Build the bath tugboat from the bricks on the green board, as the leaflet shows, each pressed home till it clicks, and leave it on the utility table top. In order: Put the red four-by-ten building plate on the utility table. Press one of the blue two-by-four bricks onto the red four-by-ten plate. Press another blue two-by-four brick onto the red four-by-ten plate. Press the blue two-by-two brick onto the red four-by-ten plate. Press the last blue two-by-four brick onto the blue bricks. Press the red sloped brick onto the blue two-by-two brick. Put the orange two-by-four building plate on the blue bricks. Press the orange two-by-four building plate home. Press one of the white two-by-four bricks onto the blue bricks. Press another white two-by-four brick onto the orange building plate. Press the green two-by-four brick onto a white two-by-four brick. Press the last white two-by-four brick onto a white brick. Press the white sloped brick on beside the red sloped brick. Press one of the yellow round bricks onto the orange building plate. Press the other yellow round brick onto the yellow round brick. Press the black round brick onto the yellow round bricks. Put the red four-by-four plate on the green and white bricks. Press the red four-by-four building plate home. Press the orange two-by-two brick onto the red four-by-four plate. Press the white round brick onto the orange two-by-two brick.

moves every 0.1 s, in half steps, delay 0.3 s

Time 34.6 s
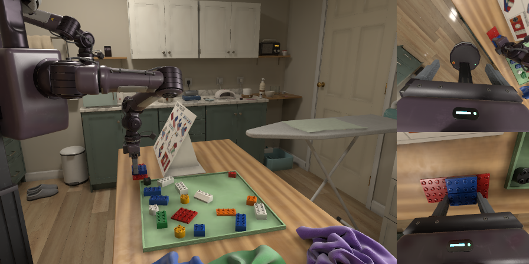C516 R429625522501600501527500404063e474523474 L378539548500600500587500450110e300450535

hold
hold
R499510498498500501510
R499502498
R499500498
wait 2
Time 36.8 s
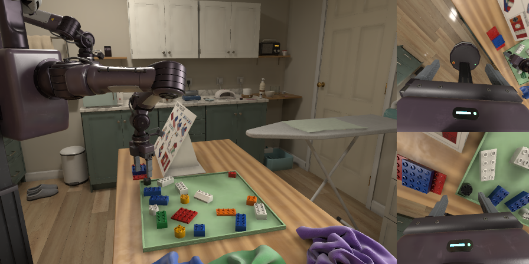C516 R446616491500600501575500434073e476519427 L378539549500600500587500450110e300451534

R535498429500462500500
R535500429500464500500
R537500428499464498500
R535502433499464498500e446492440
R525510446498470501500e467482464
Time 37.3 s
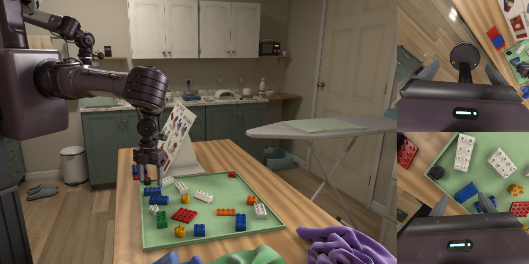C516 R456617471500600501593500464073e462522400 L378539549500600500587500450110e300451535

R517516464500476500500
R508512483
R501504493499496498500
hold
hold
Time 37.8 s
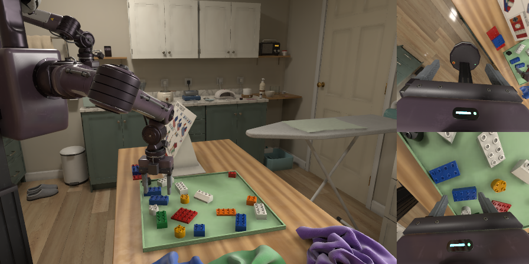C516 R464619457500600500600500491073e453520390 L378539549500600500587500450110e300450535

R498514501
R498528501
R497526499
R497516499
R497508497
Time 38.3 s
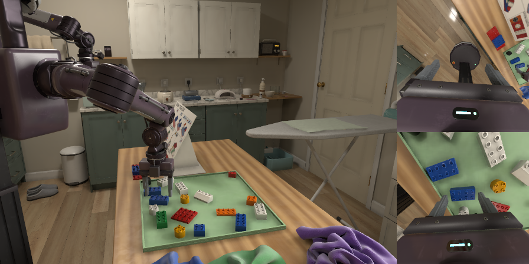C516 R464622457500600500600500492073e455520392 L378539549500600500587500450110e300450535

hold
hold
R498498501500500500481
R498498501
hold
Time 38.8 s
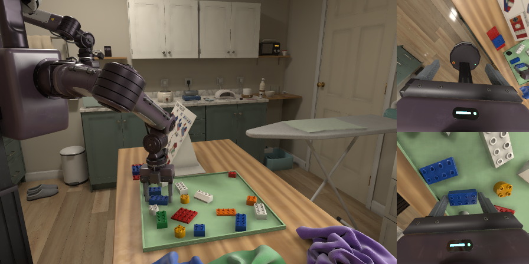C516 R464625457500600500600500491073e455519393 L378539549500600500587500450110e300450535

hold
hold
hold
R497494499
R497470499
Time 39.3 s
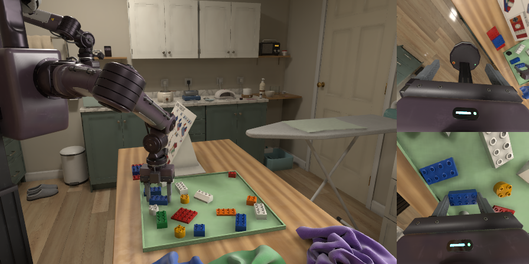C516 R464625457500600500600500491063e456519393 L378539549500600500587500450110e300450535

R495446504
R482448525500496500500
R470464552500490500500
R462482570498486501500
R458494581498484501500
R455498584500484500500
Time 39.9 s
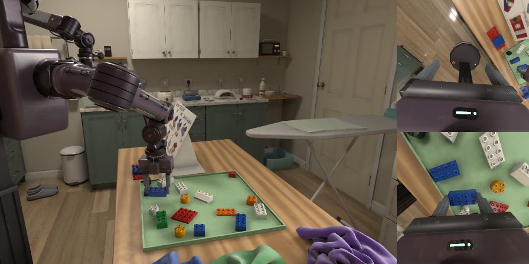C516 R462616461500600501600500494063e457519394 L378539548500600500587500450110e300450535

R453498585502484499500
R453498583502484499500
R454498582500484500500
R454498582500484500500e531498624
R454498582500484500500
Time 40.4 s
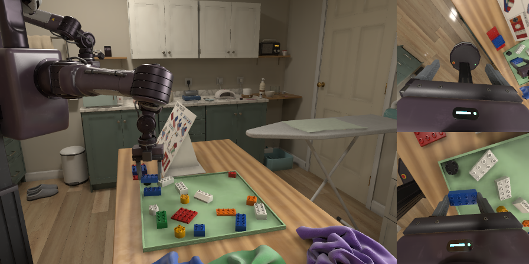C516 R451615483500600500600500509063e475521422 L378539549500600500587500450110e300450535

R458498576500486500500
R462502564501488502500
R474510546503490501500
R484518529502492499500
R490526513
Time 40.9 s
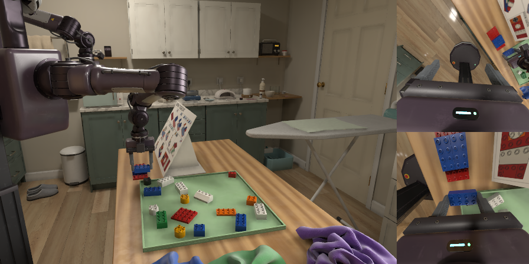C516 R439615505500600499597500523063e479521452 L378539549500600500587500450110e300451534

R495532504
R499528498
R499518498
hold
R497500499
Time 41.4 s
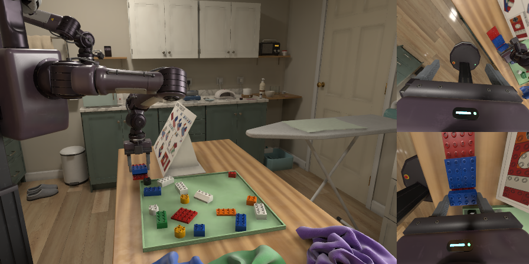C516 R436622511500600500596500527063e478525458 L378539549500600500587500450110e300451534

hold
hold
R497500503
R496502506
R498504505
R498506501
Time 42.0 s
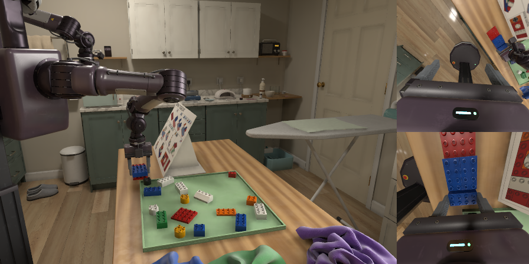C516 R436623511500600500596500527063e478525459 L378539549500600500587500450110e300451535

R497510499
R497512499
R499518498
R499524498
hold
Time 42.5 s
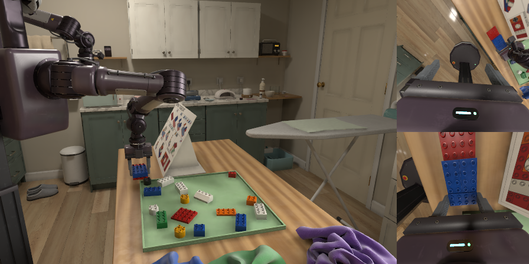C516 R436625512500600500596500527063e478526460 L378539548500600500587500450110e300450535

hold
R499510498500500500510
R499502498
R499500498
hold
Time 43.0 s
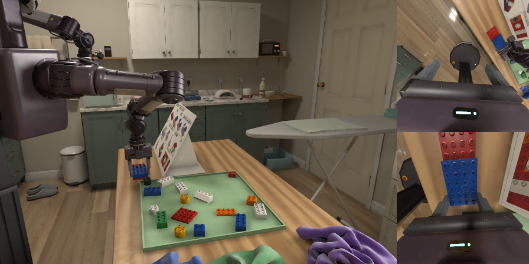C516 R436625512500600500596500527063e478526460 L378539549500600500587500450110e301451535

R497498497
R497494497
R497476497
R500460496500504500500
R520458481500516500500e506474467
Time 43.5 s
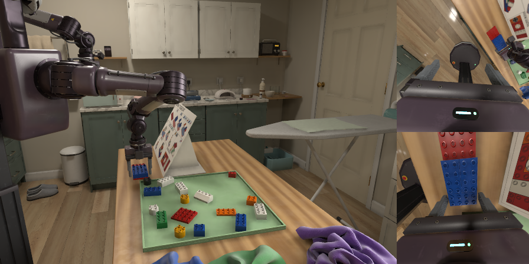C516 R436625512500600500596500527073e478526459 L378539549500600500587500450110e300451534

R539468459500528500500
R552482448500534500500
R556494442498536501500
R558500443500536500500
R558500443500536500500
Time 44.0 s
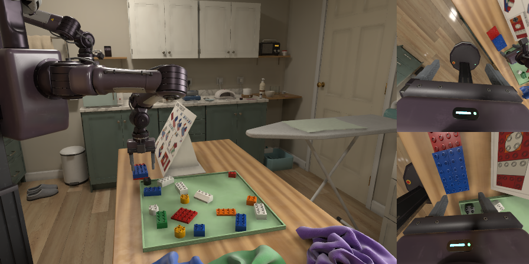C516 R444617505500600500600500509073e479521446 L378539549500600500587500450110e300451534

R558498443500536500500
R558498443499536498500
R558498443499536498500
R558498443500536500500
R558498443500536500500
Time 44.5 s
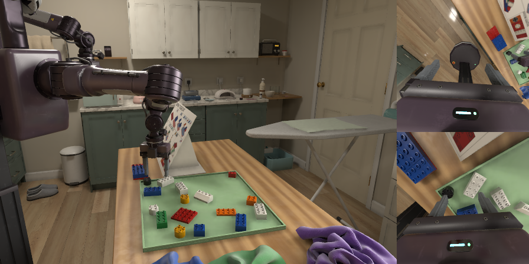C516 R461617489500600500597500475073e475521422 L378539549500600500587500450110e300451534

R558498443500536500500
R557498445499536498500
R556500444499536498500
R556500444500536500500e476504469
R558498443500536500500e476506473
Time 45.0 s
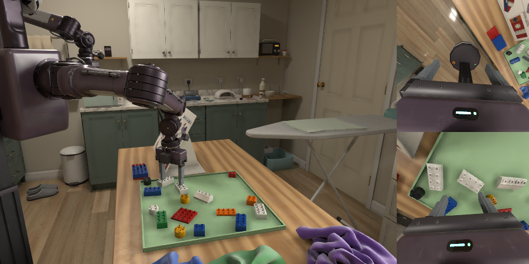C516 R477616473500600500582500443073e466520406 L378539548500600500587500450110e300451535

R558496443500536500500e482502477
R558498443499536498500e487500486
R556498444499536498500e488504488
R556498444500536500500
R558498443500534500500
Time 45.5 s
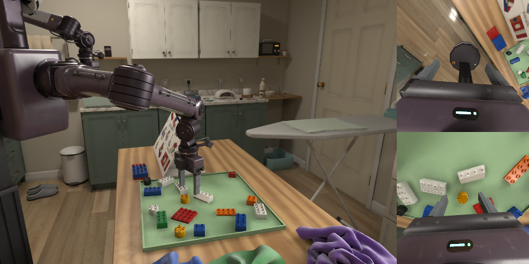C516 R494617457500600500558500418073e460520398 L378539548500600500587500450110e300451535

R558498443499534498500
R558498443499536498500
R558496443500536500500
R556496444500536500500
R556498444499536498500e515506515
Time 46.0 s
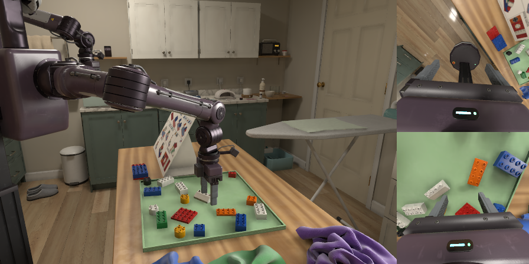C516 R511617442500600500527500404073e459520396 L378539549500600500587500450110e300451535

R557500445499536498500e517508521
R554502449499534498500
R541508459499528498500
R525514472499520498500
R512510486499510498500
